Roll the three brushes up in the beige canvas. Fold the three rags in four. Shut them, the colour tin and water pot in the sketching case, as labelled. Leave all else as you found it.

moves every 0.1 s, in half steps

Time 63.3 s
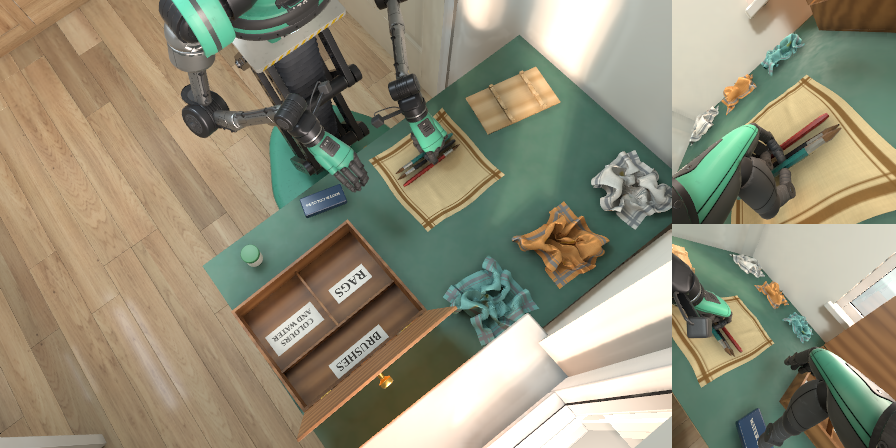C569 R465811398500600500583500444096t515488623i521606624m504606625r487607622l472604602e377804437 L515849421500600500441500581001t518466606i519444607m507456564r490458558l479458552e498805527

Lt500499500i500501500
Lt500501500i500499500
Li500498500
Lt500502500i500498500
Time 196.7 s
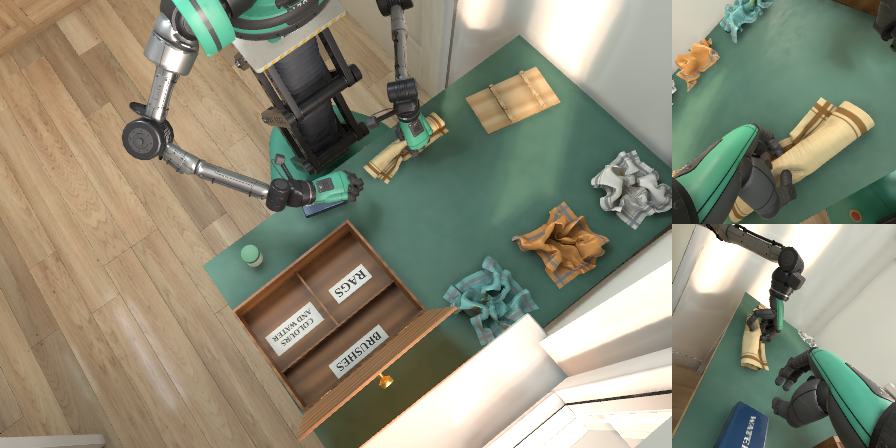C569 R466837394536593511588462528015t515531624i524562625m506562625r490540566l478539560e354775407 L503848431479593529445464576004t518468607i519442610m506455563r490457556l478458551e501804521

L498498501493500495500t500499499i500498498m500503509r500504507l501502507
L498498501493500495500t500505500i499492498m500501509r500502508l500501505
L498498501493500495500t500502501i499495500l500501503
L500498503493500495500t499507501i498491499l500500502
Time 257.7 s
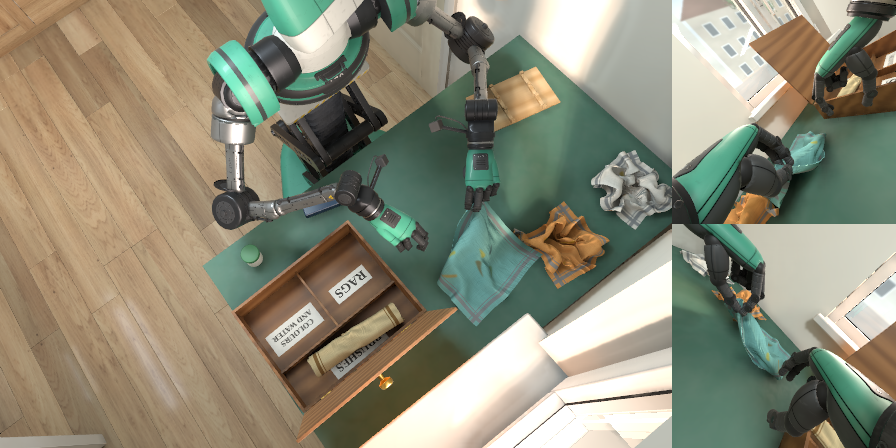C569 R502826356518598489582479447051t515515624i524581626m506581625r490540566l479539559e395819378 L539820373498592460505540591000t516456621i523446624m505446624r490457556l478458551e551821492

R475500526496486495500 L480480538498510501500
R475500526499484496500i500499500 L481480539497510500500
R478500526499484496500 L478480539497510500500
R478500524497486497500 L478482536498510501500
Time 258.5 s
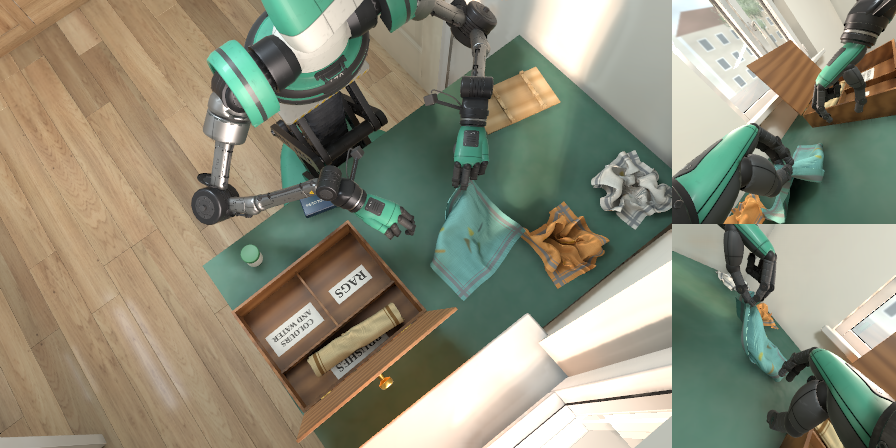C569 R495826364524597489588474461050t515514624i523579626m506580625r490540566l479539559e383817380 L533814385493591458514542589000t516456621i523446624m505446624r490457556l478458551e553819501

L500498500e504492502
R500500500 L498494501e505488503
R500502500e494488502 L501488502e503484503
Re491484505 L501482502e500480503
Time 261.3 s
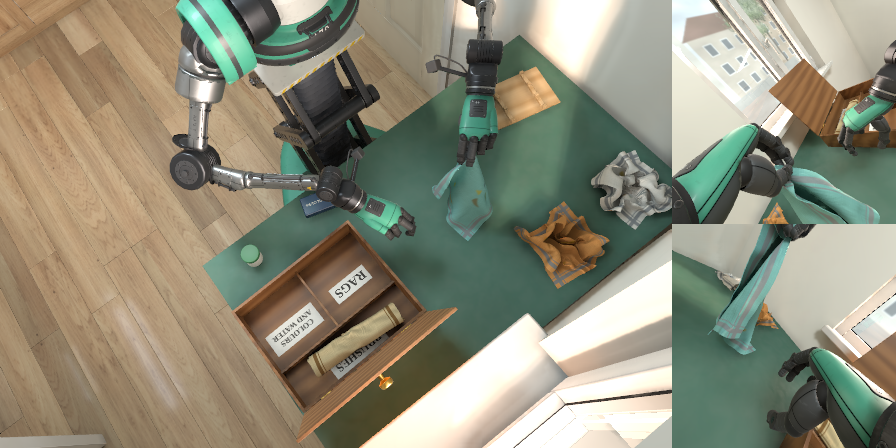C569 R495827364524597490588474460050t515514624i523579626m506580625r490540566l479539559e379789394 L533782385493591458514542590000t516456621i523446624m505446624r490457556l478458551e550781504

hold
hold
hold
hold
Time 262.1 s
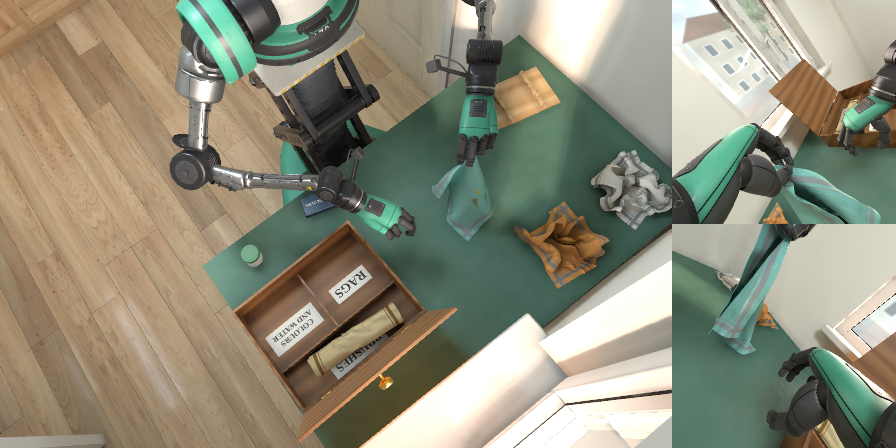C569 R495827364524597490588474460050t515514624i523579626m506580625r490540566l479539559e379789394 L533782385493591458514542590000t516456621i523446624m505446624r490457556l478458551e550781504

hold
hold
hold
hold
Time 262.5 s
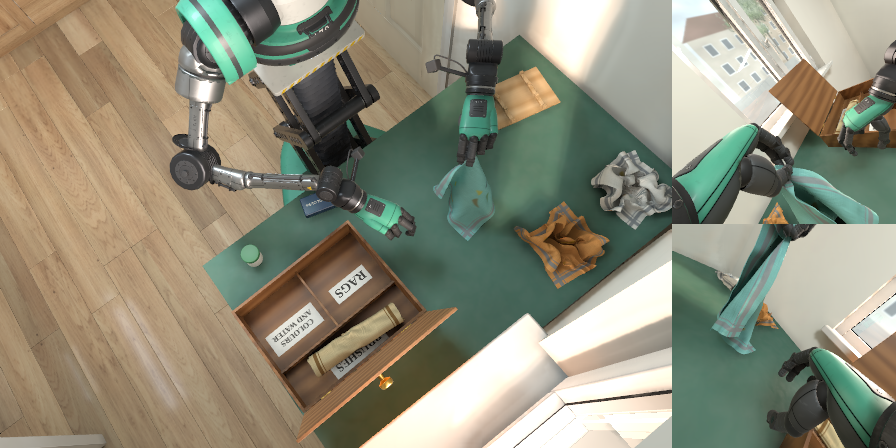C569 R495827364524597490588474460050t515514624i523579626m506580625r490540566l479539559e379789394 L533782385493591458514542590000t516456621i523446624m505446624r490457556l478458551e550781504

hold
hold
hold
hold
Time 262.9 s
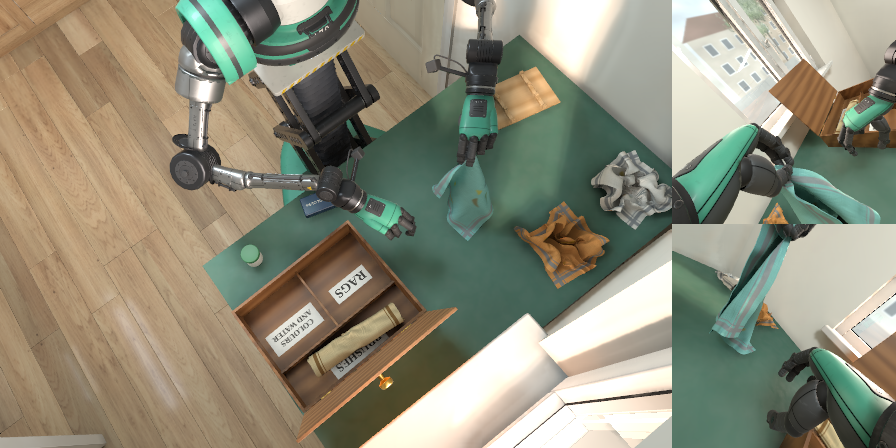C569 R495827364524597490588474460050t515514624i523579626m506580625r490540566l479539559e379789394 L533782385493591458514542590000t516456621i523446624m505446624r490457556l478458551e550781504

hold
hold
hold
hold
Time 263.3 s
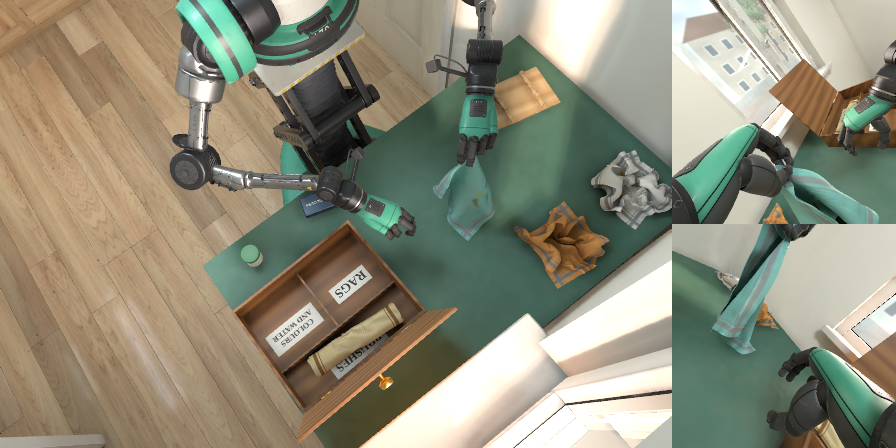C569 R495827364524597490588474460050t515514624i523579626m506580625r490540566l479539559e379789394 L533782385493591458514542590000t516456621i523446624m505446624r490457556l478458551e550781504

hold
hold
hold
R504492502506498501500t500501500 L498484501500506500500
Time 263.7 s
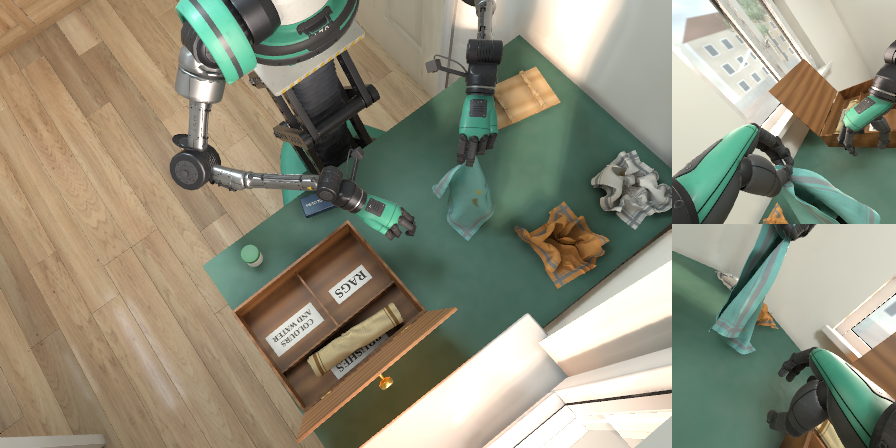C569 R495827364524597490588474460050t515514624i523579626m506580625r490540566l479539559e379789394 L533782385493591458514542590000t516456621i523446624m505446624r490457556l478458551e550781504

R505484503512496498500m500499500 L498466504500510500500
R508478504514496498500 L497458505500512500500
R508480504516496500500 L497460505500512500500
R508480504516496500500i500499500 L497458505500512500500
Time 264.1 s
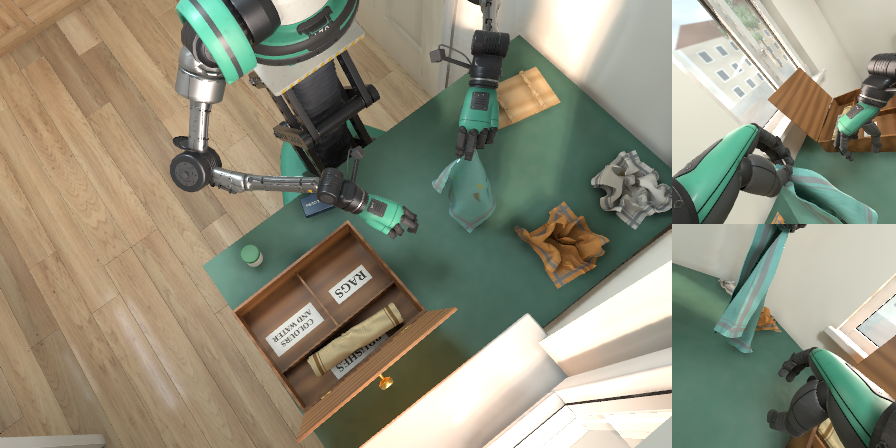C569 R497823365525597499589477460049t515515624i523579626m506579625r490540566l479539559e380787391 L532775386490591459521542588000t516456621i523446624m505446624r490457556l478458551e552778502

R508480504516496500500 L497458505500512500500
R508480504514496498500t500501500m500499500 L497460505500514500500
R509480505516496497500 L497462505500514500500
R508480504517496499500 L497472505500518500500
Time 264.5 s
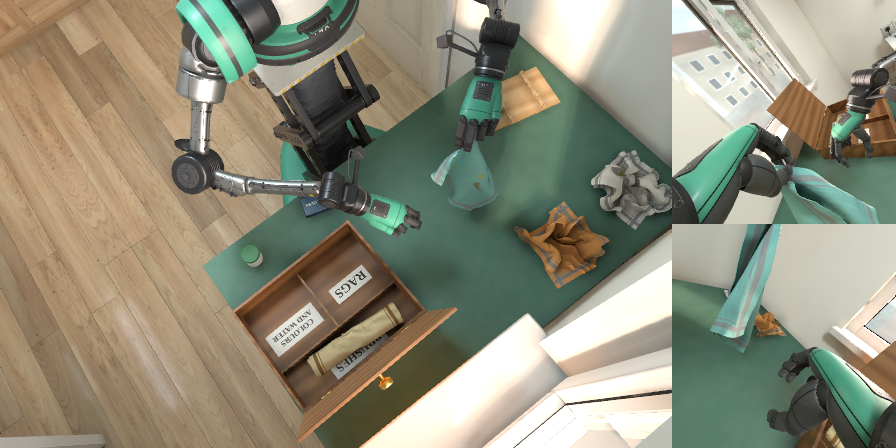C569 R499819367525596510590481461048t515515624i523578626m506578625r490540566l479539559e382786389 L532767387487591460529542586000t516456621i523446624m505446624r490457556l478458551e554774499

R508480504516498500500 L497484505500522500500
R508480504514498498500t500501500i500499500 L497490505500524500500
R507480505514496498500t500501500 L497492505500524500500
R508480504516496500500t500505500i500497500m500497500r500500499 L497494505500524500500
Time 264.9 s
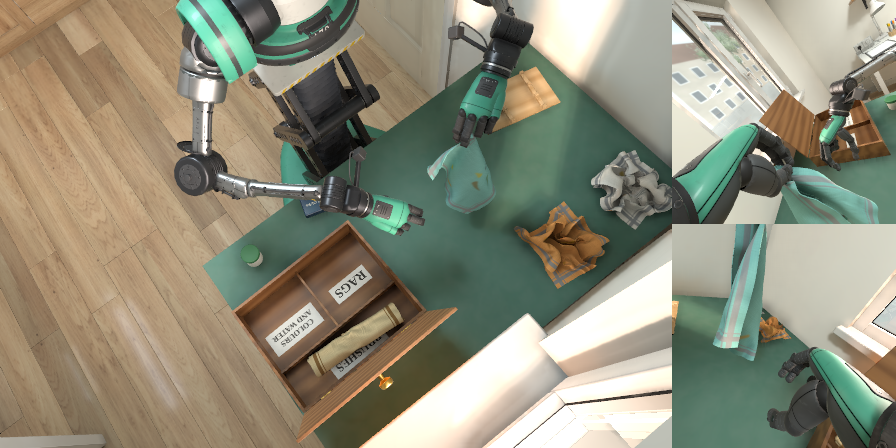C569 R500815368526594521591484461046t515516624i523578626m506578625r490540566l479539559e385785387 L531764389481591463543542580000t516456621i523446624m505446624r490457556l478458551e554773497

R508480504516496500500t500501500i500499500m500499500 L495494507500524500500
R508482504516496500500 L495494507501524502500
R508480504514496498500 L497492505501524502500
R509480505514496498500 L497492505500524500500
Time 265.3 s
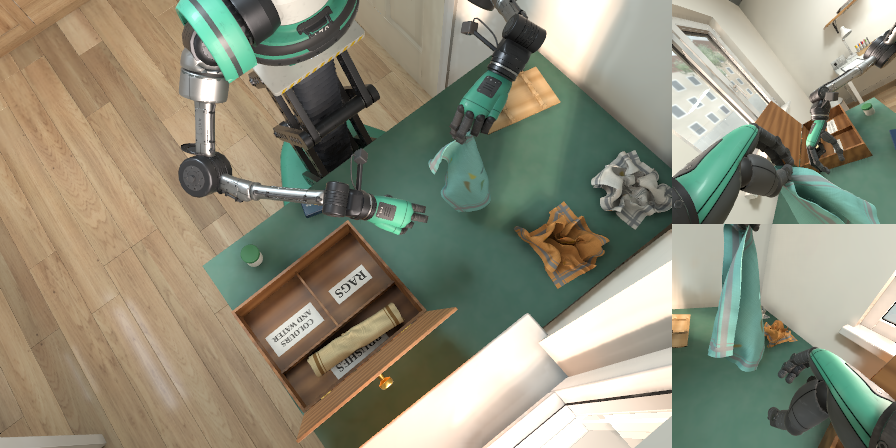C569 R502811369525591532592488462044t515517624i523576626m506577625r490540566l479539559e388784385 L530763390474591467556542572000t516456621i523446624m505446624r490457556l478458551e554773493

R508482504514496498500i500499500m500499500 L497492505500524500500
R508480504516496500500 L497492505500524500500
R507482505516498500500 L495492507500524500500
R508480504516498500500t500501500 L495494507500526500500
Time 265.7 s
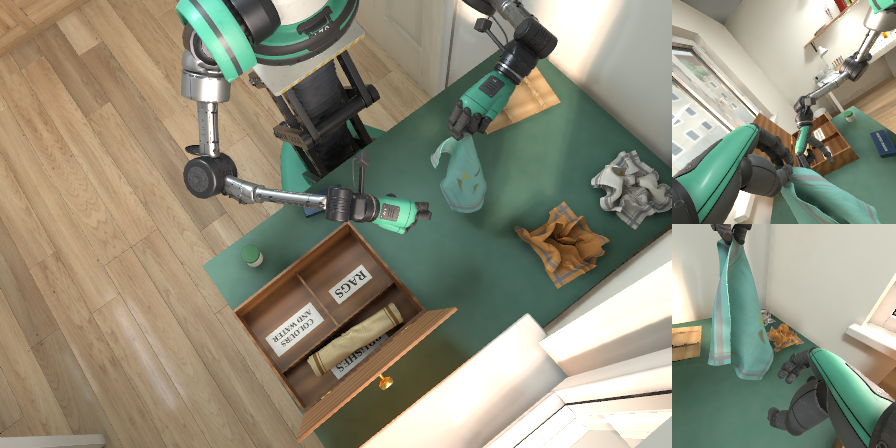C569 R504807370525587542592492463043t515517624i523576626m506576625r490540566l479539559e391783384 L529761391469591471567542561000t516456621i523446624m505446624r490457556l478458551e554771488

R508482504514496498500i500499500 L497494505500526500500
R509480505516496497500 L495492504500524500500
R507482505516496500500 L495492504500524500500
R507480505516496500500t500501500m500499500 L494492505500524500500
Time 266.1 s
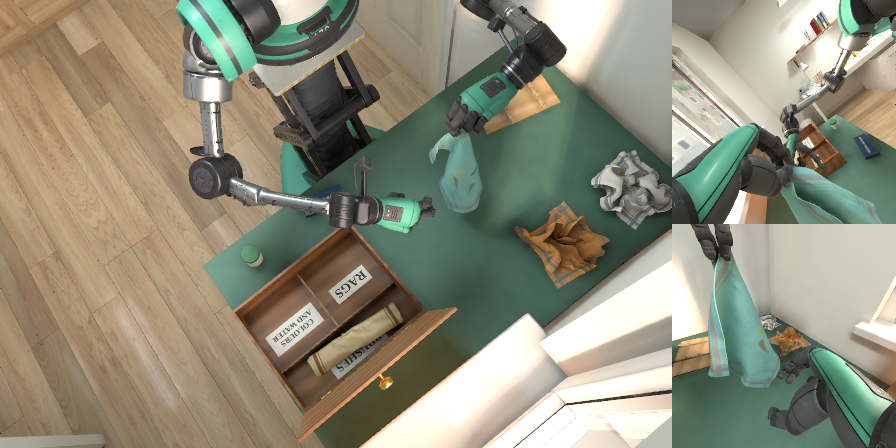C569 R506803371524582553593495465042t515518624i523575626m506576625r490540566l479539559e394783384 L528760392464591477577542548000t516455621i523446624m505446624r490457556l478458551e553769482

R508480504514496498500i500499500 L497494505502522499500
R509482505514496498500 L498494504502514499500
R509482505516496500500
R509482505516498500500t500501500
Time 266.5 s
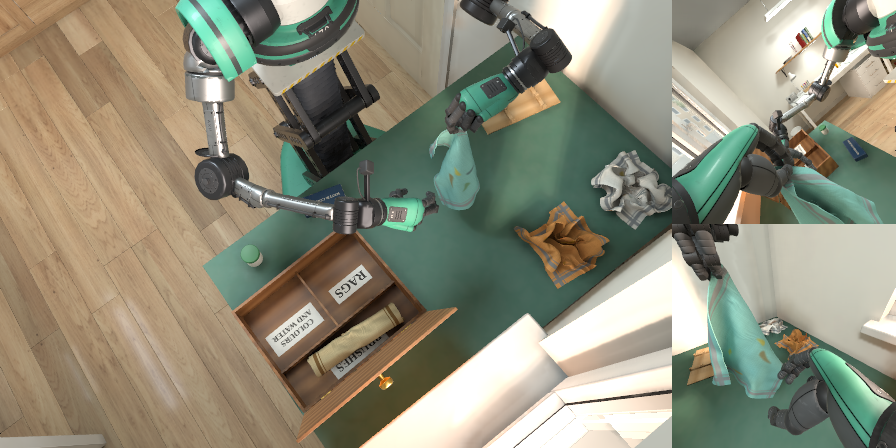C569 R507800372523576560594498467041t515519624i523574626m506575625r490540566l479539559e398783383 L527759393462591482582542540000t516455621i523446624m505446624r490457556l478458551e552767479

R507482505514498498500 L498500501
R504488505509498498500
hold
hold
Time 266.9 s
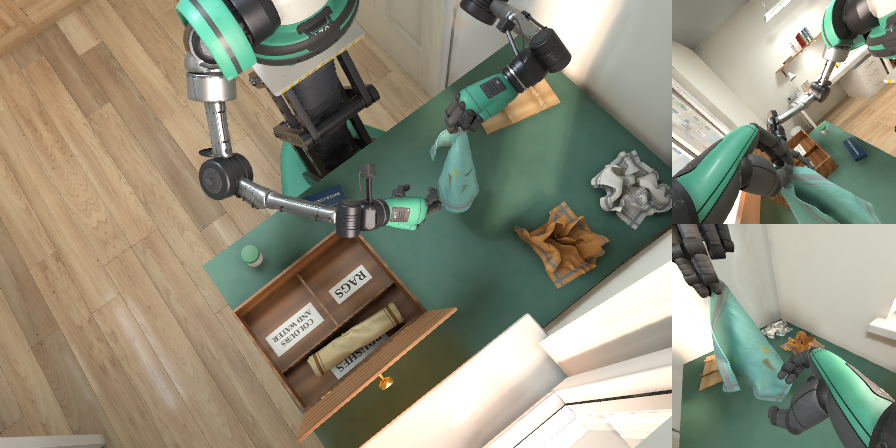C569 R508797373523571567595500468040t515519624i523574626m506575625r490540566l479539559e400783383 L527759393462591482582542540000t516455621i523446624m505446624r490457556l478458551e552767479

hold
R500500500
hold
hold
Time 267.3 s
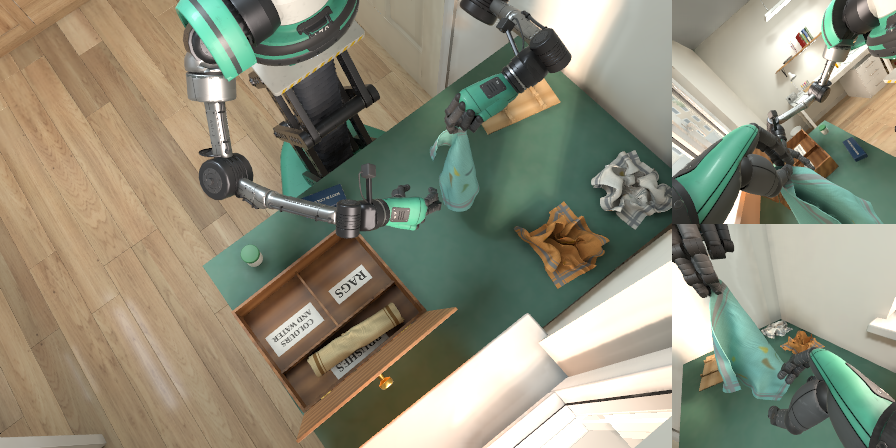C569 R509797373523571567595500468040t515519624i523574626m506575625r490540566l479539559e400783383 L527759393462591482582542540000t516455621i523446624m505446624r490457556l478458551e552767479

hold
hold
hold
hold
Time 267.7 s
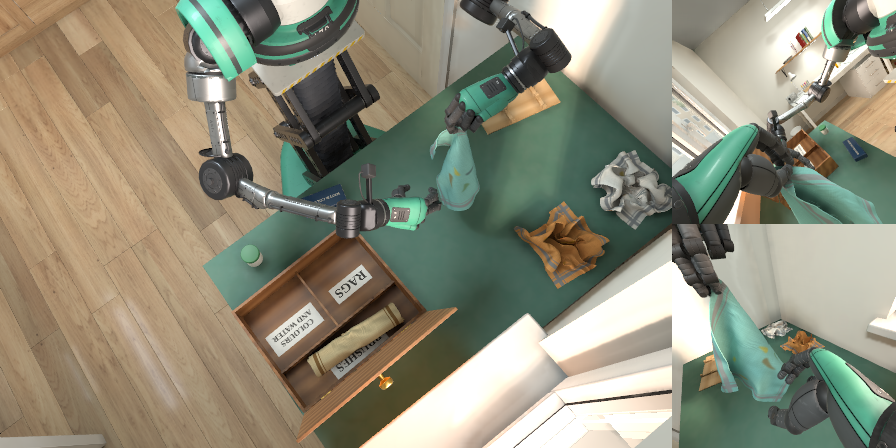C569 R509797373523571567595500468040t515519624i523574626m506575625r490540566l479539559e400783383 L527759393462591482582542540000t516455621i523446624m505446624r490457556l478458551e552767479

hold
hold
hold
hold
hold
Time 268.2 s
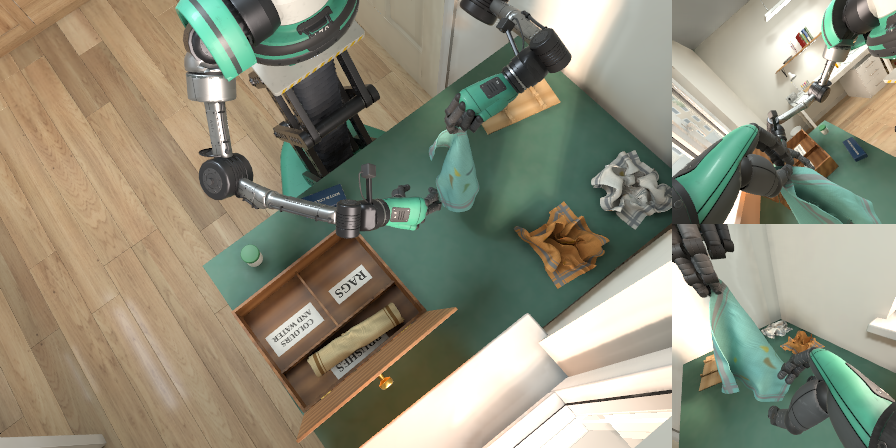C569 R509797373523571567595500468040t515519624i523574626m506575625r490540566l479539559e400783383 L527759393462591482582542540000t516455621i523446624m505446624r490457556l478458551e552767479

R504504515500498500500m500499500
R509510529500496500500t500501500i500499500
R512514539500496500500
R512514539500496500500
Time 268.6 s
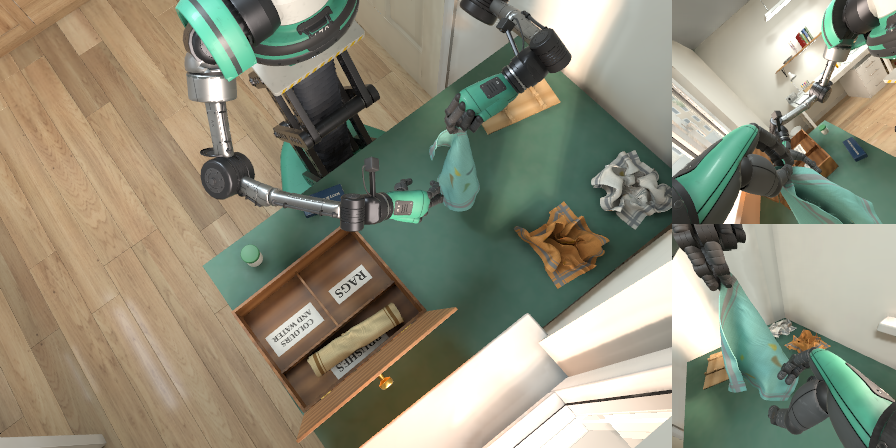C569 R510799379521571567595500470038t515520624i523573626m506574625r490540566l479539559e401784384 L527759393462591482582542540000t516455621i523446624m505446624r490457556l478458551e552767479

R512512539500494500500m500499500
R512512537500494500500i500499500
R511512535500496500500t500501500
R511514538500496500500
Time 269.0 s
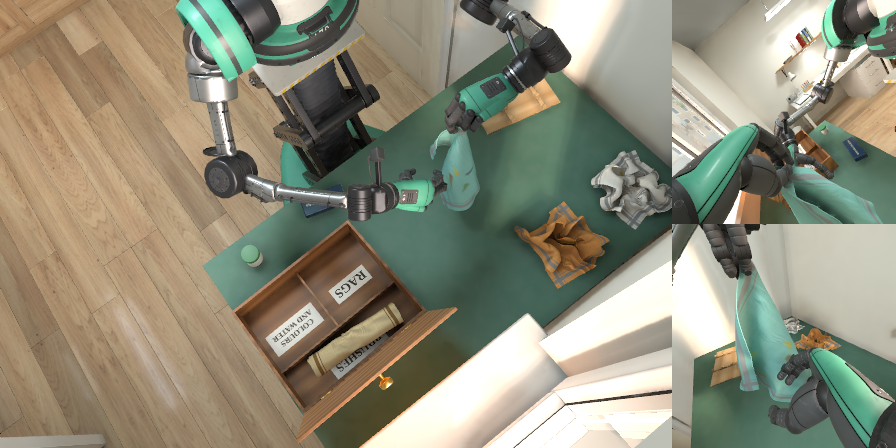C569 R513801387519571568596500473037t515520624i523572626m506573625r490540566l479539559e402786386 L527759393462591482582542540000t516455621i523446624m505446624r490457556l478458551e552767479

R511512538500494500500
R511512535
R506508523500498500500
hold
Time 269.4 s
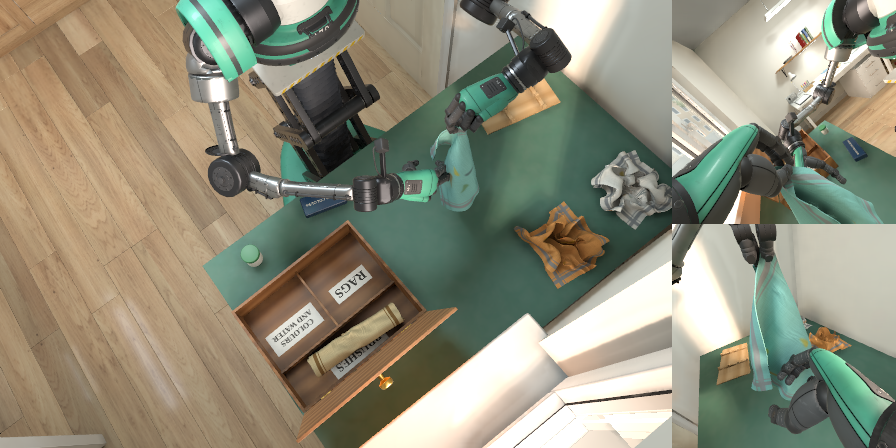C569 R514804393517571568597500476037t515521624i523572626m506573625r490540566l479539559e403788387 L527759393462591482582542540000t516455621i523446624m505446624r490457556l478458551e552767479

hold
hold
hold
R500498500
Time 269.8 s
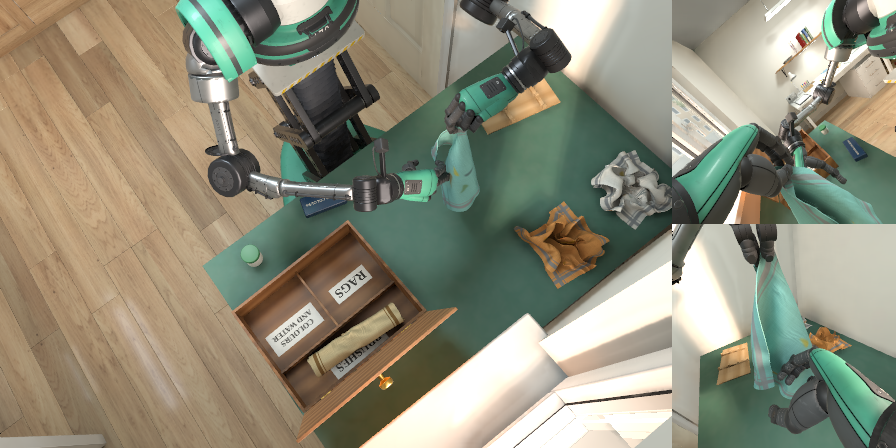C569 R514804393517571569597500476037t515521624i523572626m506573625r490540566l479539559e403788387 L527759393462591482582542540000t516455621i523446624m505446624r490457556l478458551e552767479

hold
hold
hold
hold
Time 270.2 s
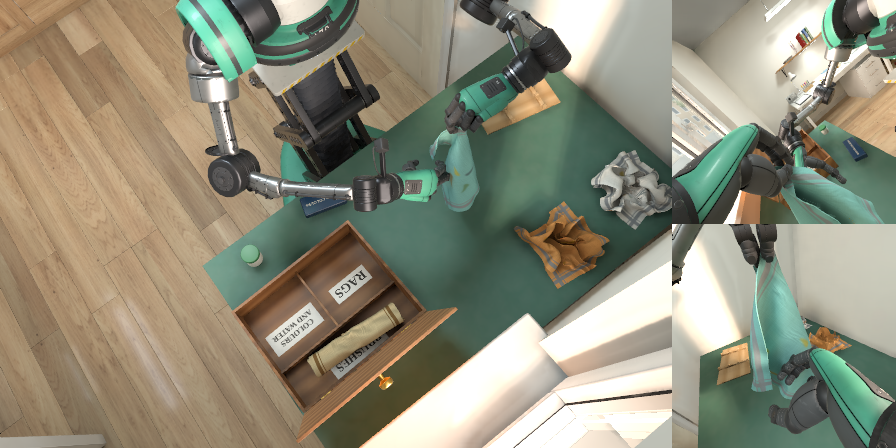C569 R514804393517571568597500476037t515521624i523572626m506573625r490540566l479539559e403788387 L527759393462591482582542540000t516455621i523446624m505446624r490457556l478458551e552767479

hold
hold
hold
hold
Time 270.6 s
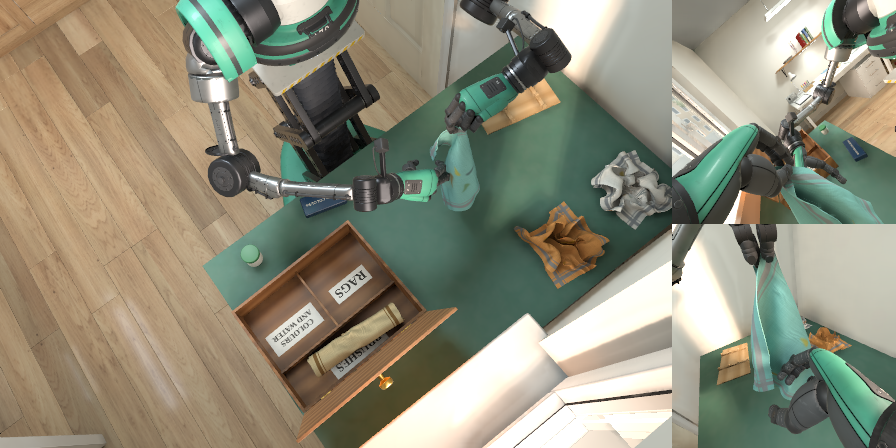C569 R514803393517571568597500476037t515521624i523572626m506573625r490540566l479539559e403788387 L527759393462591482582542540000t516455621i523446624m505446624r490457556l478458551e552767479

hold
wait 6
R504500507
R506502516i500499500
R508502522t500501500m500499500
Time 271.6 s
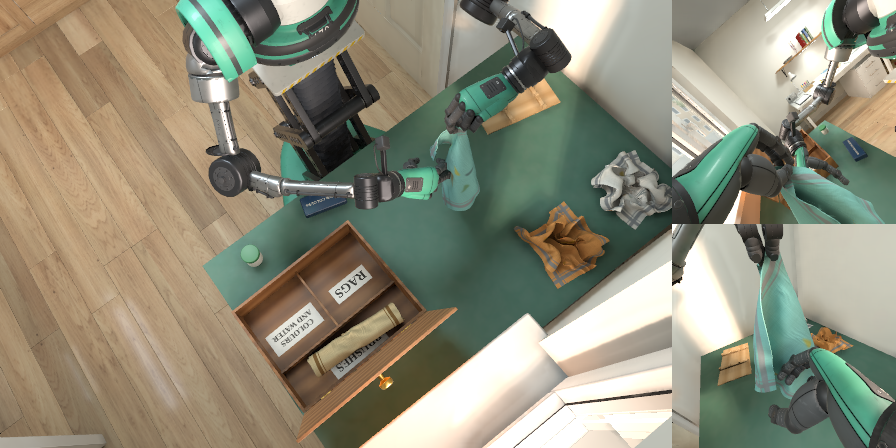C569 R515804395517571568597500476036t515521624i523572626m506573625r490540566l479539559e404788388 L527759393462591482582542540000t516455621i523446624m505446624r490457556l478458551e552767479

R508502522m501500500
R507502520m500499500
R507502520
R508502519m500499500
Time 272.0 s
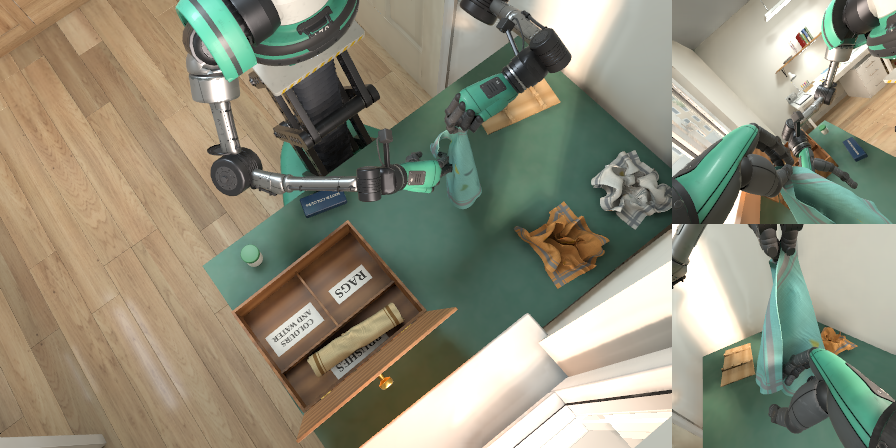C569 R517804399517571568597500476035t515521624i523571626m506572625r490540566l479539559e404789388 L527759393462591482582542540000t516455621i523446624m505446624r490457556l478458551e552767479

R508502519
hold
R501500504
hold
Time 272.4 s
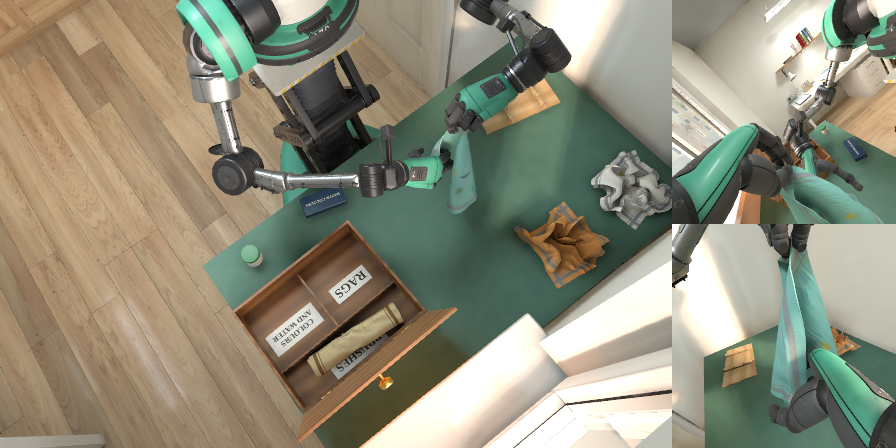C569 R518804401517571568597500476035t515521624i523571626m506572625r490540566l479539559e405790389 L527759393462591482582542540000t516455621i523446624m505446624r490457556l478458551e552767479

Rt500505500i500495500m500495500
hold
Rt500505500i500494500m500495500
Rt499505500i500494500m500495500
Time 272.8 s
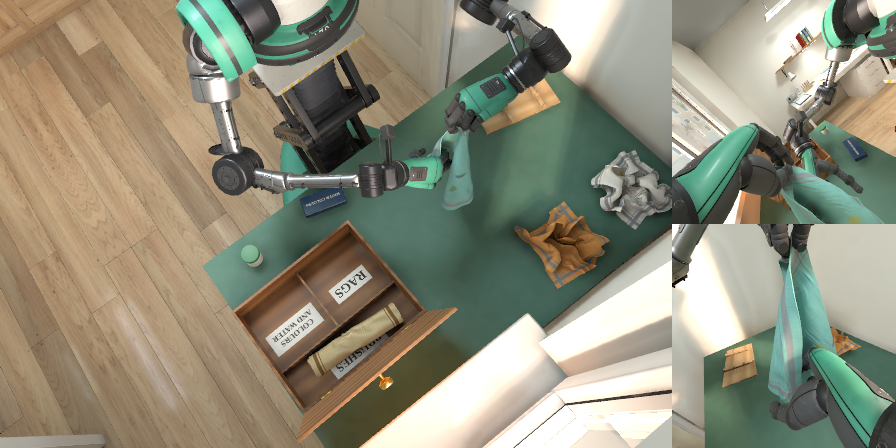C569 R518804401517571568597500476025t516526624i523566626m506567625r490540566l479539559e405790389 L527759393462591482582542540000t516455621i523446624m505446624r490457556l478458551e552767479

Rt499504500i500494500m500495500
Rt500504500i500494500m500495500
Rt500504500i500494500m500495500
Rt500505500i500494500m500495500
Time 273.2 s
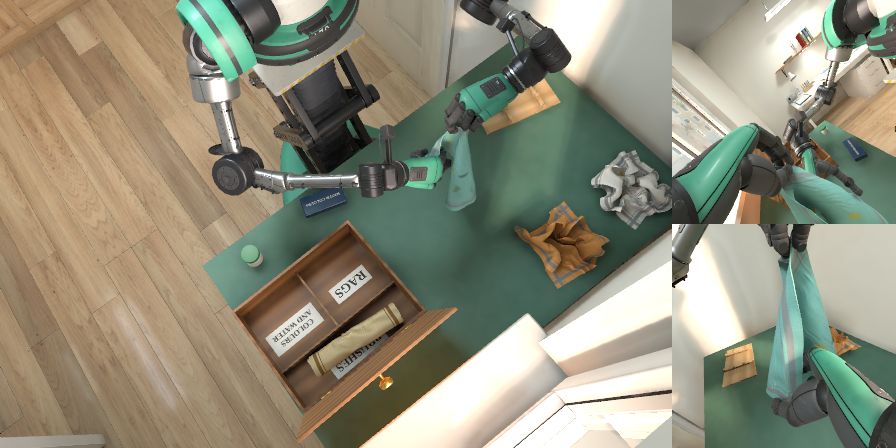C569 R518804401517571568597500476013t515531624i523558626m506560625r490540566l479539559e405790389 L527759393462591482582542540000t516455621i523446624m505446624r490457556l478458551e552767479

Rt500505500i500494500m500495500
Rt500505500i500494500m500495500
Rt500505500i500494500m500495500
Rt500505500i500493499m500495500
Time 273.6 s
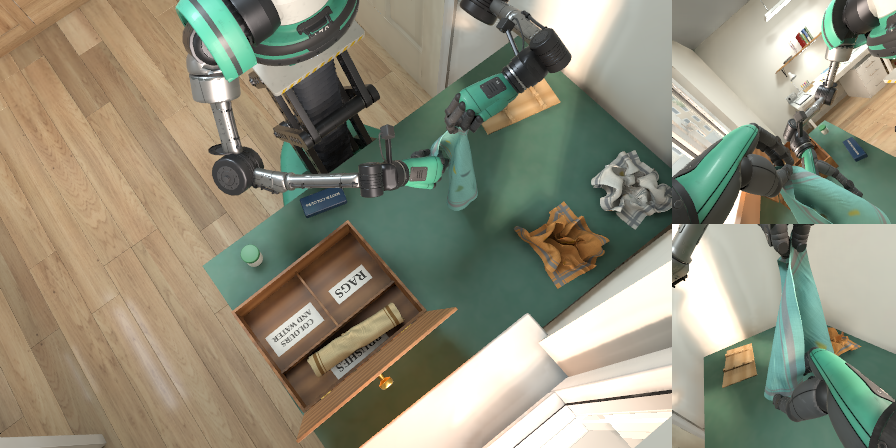C569 R518804401517571568597500476002t515537625i524552626m506555625r490540566l479539559e405790389 L527759393462591482582542540000t516455621i523446624m505446624r490457556l478458551e552767479

Rt500505500m500495500
Rt500506500i500496499m500495500
Rm500494499
Rt501511496i499495498m499495497
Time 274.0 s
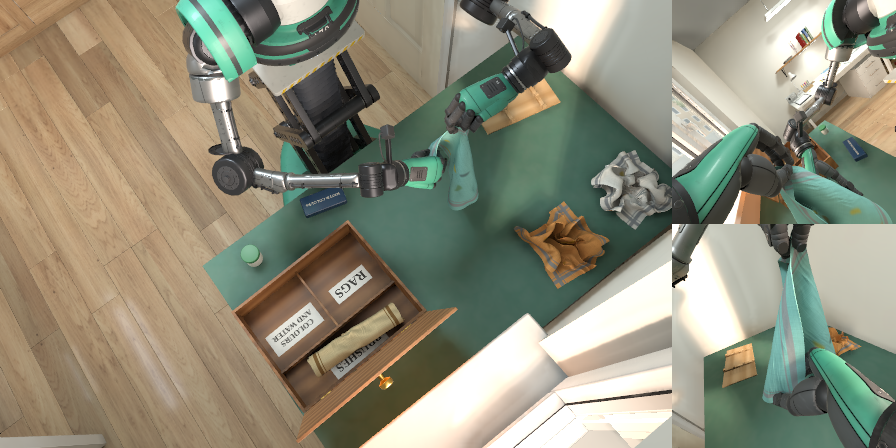C569 R518804401517571568597500476000t515538626i525550626m507551627r490540566l479539559e405790389 L527759393462591482582542540000t516455621i523446624m505446624r490457556l478458551e552767479

Rt501518494i497491497m499492496r500500497l500500498
Rt502523491i496489495m498490494
Rr500500497l501500497
Rr500500497
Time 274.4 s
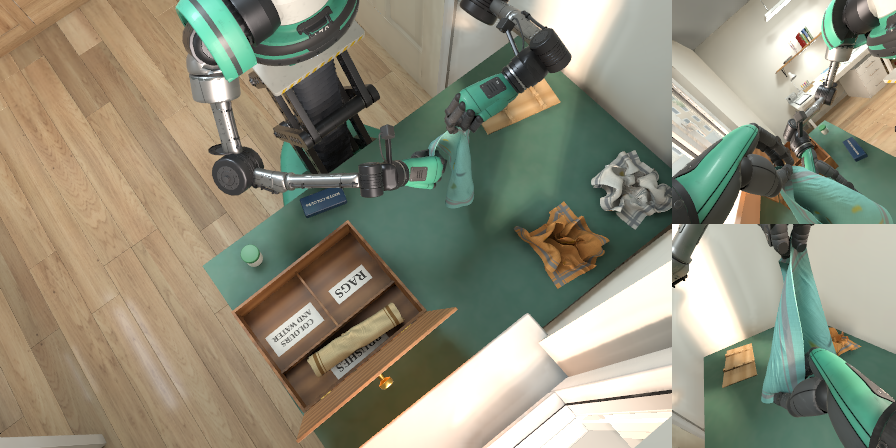C569 R518804401517571568597500476000t515540625i525548625m504550626r491540563l479539557e405790389 L527759393462591482582542540000t516455621i523446624m505446624r490457556l478458551e552767479

Rt502521492l501501498
Rm501491495r500500497l500500498
Rr500500497l500500498
Rl500500498
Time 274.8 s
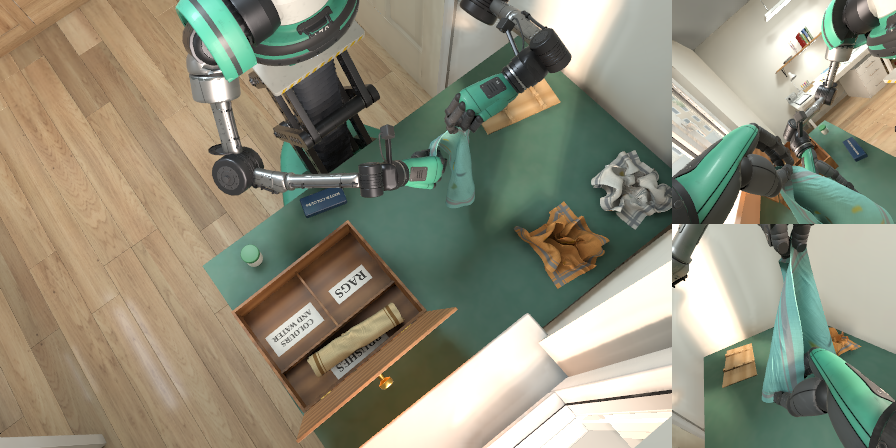C569 R518804401517571568597500476000t515540625i525549625m506550625r491540560l479540554e405790389 L527759393462591482582542540000t516455621i523446624m505446624r490457556l478458551e552767479

Rr499501498l500501498
Rl500500498
Rt501515494i496494497m499495496r500501500l501500500
Rt500504498i499503500m500503499r500500503l501499504
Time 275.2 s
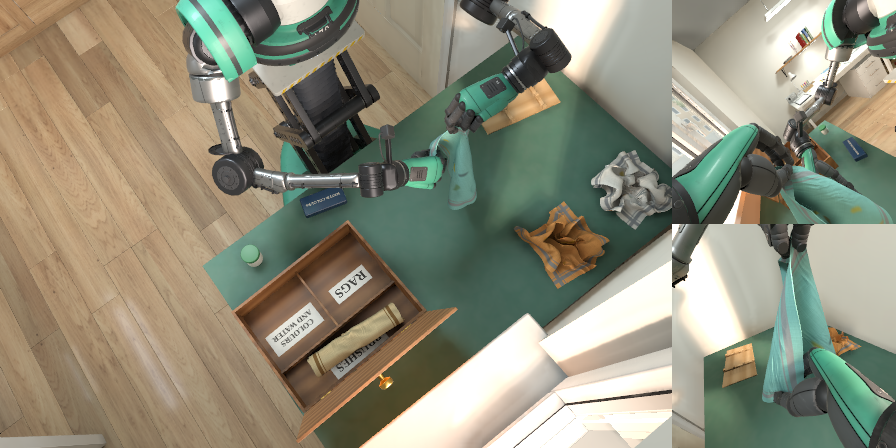C569 R518804401517571568597500476000t515541625i525550625m506550625r490541558l479540553e405790389 L527759393462591482582542540000t516455621i523446624m505446624r490457556l478458551e552767479

Rt500494499i499511501m500510500r500499504l500499503
Rt500491500i500510500m500511500r500500507l500499506
Rt500490500i499510499m500509500
Rt500495500i499504499m500504500l500501503
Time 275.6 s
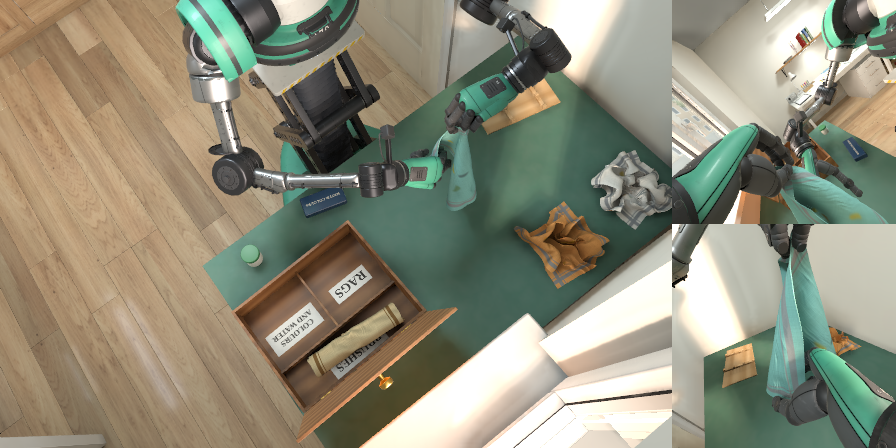C569 R518805401517571568597500476012t515533624i524560625m506561625r490540565l479539558e405790389 L527759393462591482582542540000t516455621i523446624m505446624r490457556l478458551e552767479

Rt500499500l500500501
Rm500499500
R499500496
R497500490
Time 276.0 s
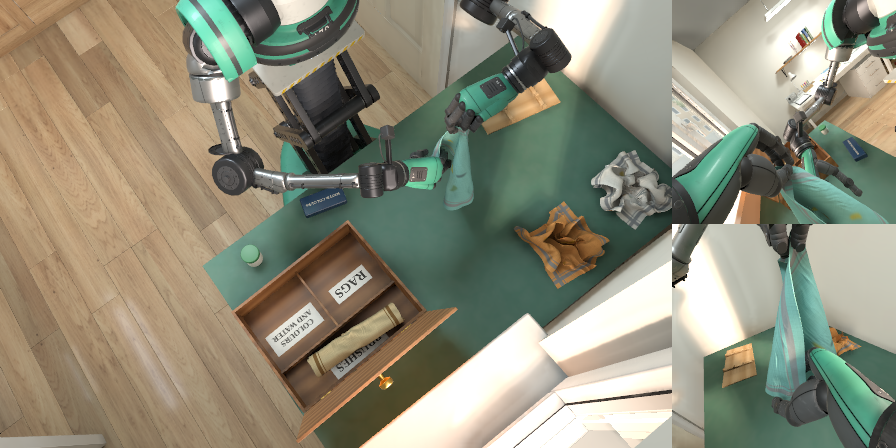C569 R518805400517571569597500476014t515532624i523561625m506561625r490541566l479539559e405790389 L527759393462591482582542540000t516455621i523446624m505446624r490457556l478458551e552767479

R496498485
R496498485
R496498485
R496500485
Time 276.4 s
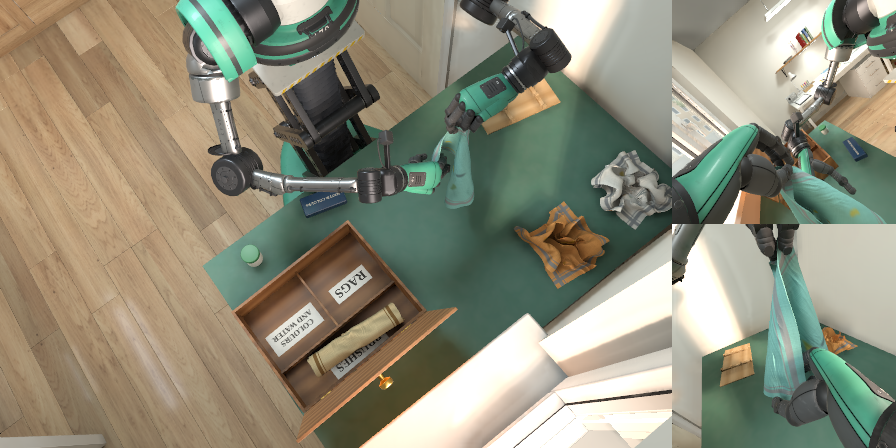C569 R517804397517571569597500476014t515532624i523561625m506561625r490541566l479539559e405789388 L527759393462591482582542540000t516455621i523446624m505446624r490457556l478458551e552767479

R497500484
R497500484
R497498490
hold
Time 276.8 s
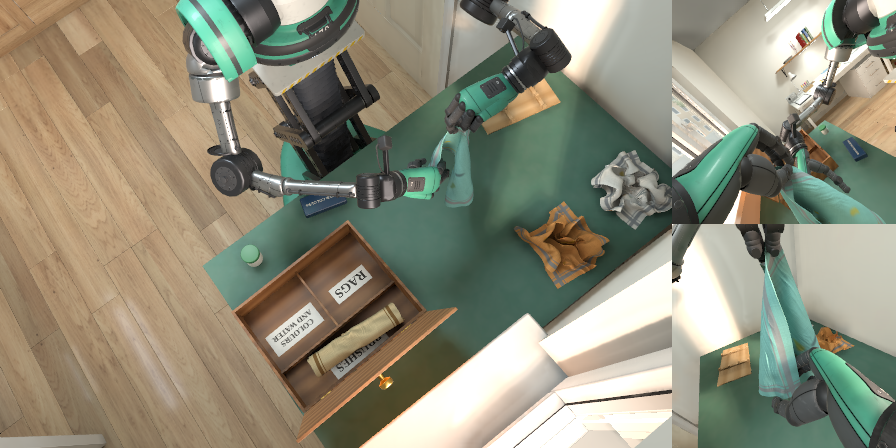C569 R516805395517571568597500476014t515532624i523561625m506561625r490541566l479539559e405788388 L527759393462591482582542540000t516455621i523446624m505446624r490457556l478458551e552767479

hold
hold
hold
R500500500
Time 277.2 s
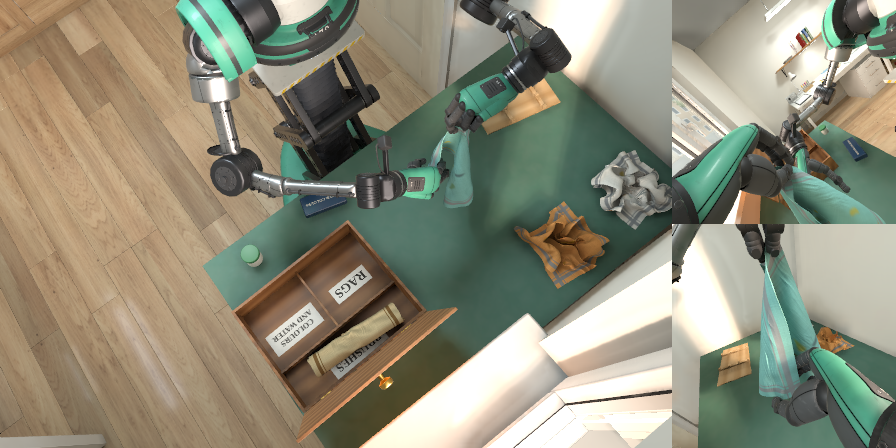C569 R516804395517571568597500476014t515532624i523561625m506561625r490541566l479539559e405788388 L527759393462591482582542540000t516455621i523446624m505446624r490457556l478458551e552767479

hold
hold
hold
hold
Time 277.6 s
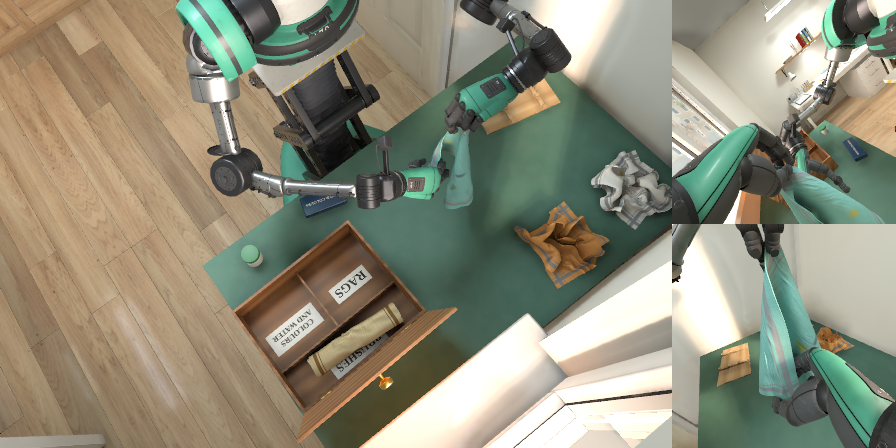C569 R516805394517571568597500476014t515532624i523561625m506561625r490541566l479539559e405788388 L527759393462591482582542540000t516455621i523446624m505446624r490457556l478458551e552767479

hold
hold
hold
hold
hold
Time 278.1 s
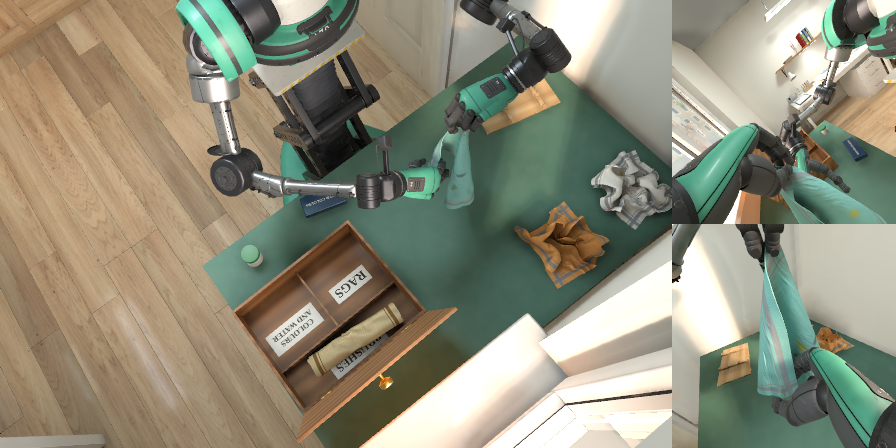C569 R516805394517571568597500476014t515532624i523561625m506561625r490541566l479539559e405788388 L527759393462591482582542540000t516455621i523446624m505446624r490457556l478458551e552767479

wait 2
R500500497
R501500494
R501498492
R501498492
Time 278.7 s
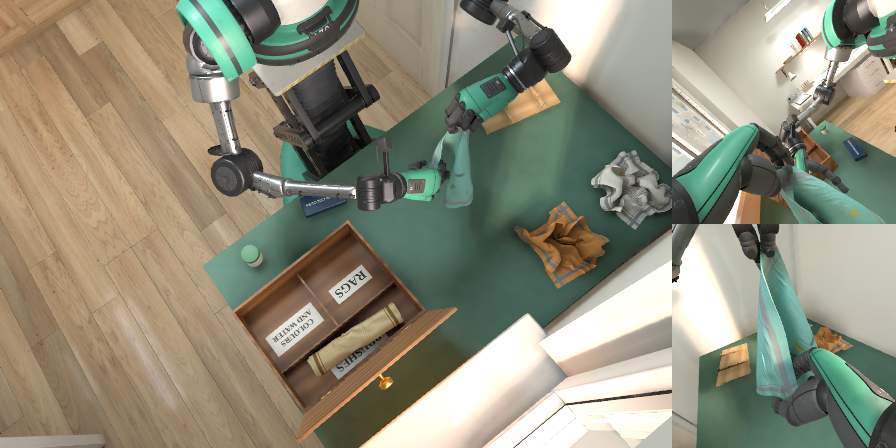C569 R516804393517571569597500476014t515532624i523561625m506561625r490541566l479539559e405788388 L527759393462591482582542540000t516455621i523446624m505446624r490457556l478458551e552767479

R499500493
R501500494
hold
hold
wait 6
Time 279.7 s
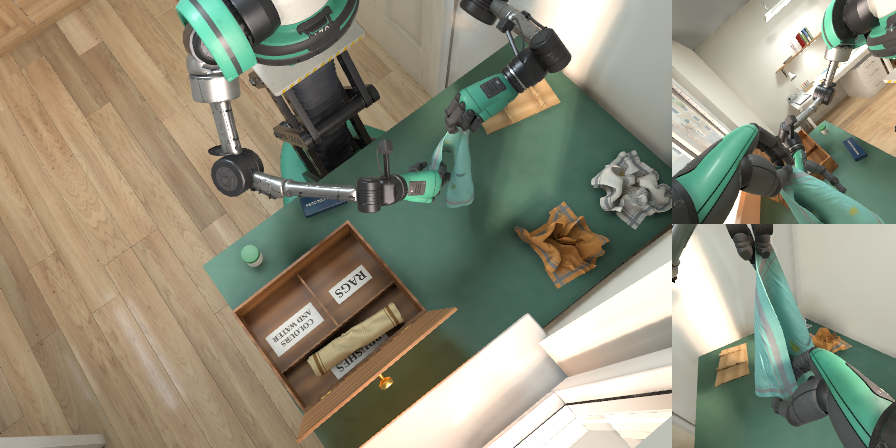C569 R516805392517571568597500476014t515532624i523561625m506561625r490541566l479539559e405788387 L527759393462591482582542540000t516455621i523446624m505446624r490457556l478458551e552767479

R501502494
R501504489
R503504487
R503502487
